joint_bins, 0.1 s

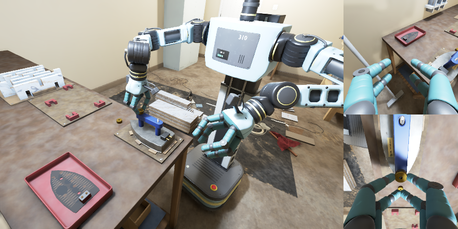R joints 81 25 -79 78 74 -99 38, 548 -135 124, 3 -12 -99, 98 22 0, 19, tips 19 -17 130, 19 18 131, -19 6 126, -19 -6 126. L joints 71 73 -79 120 -124 36 -58, 563 200 180, 72 -39 -57, -48 -88 0, 39, tips 19 28 131, 19 -28 131, -19 -28 131, -19 28 131. Torso joints 699. Base. Camera 866 359 491, -60 -57 -57, -71 70 5

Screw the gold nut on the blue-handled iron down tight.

127 128 131 126 132 126 169 10 128 128 128 128 128 128 128 128 128 128 128 128 128 128 128 128 128 128 128 90 128 128 128 128 128 128 128 128 128 128 128 128 128 128 128 128
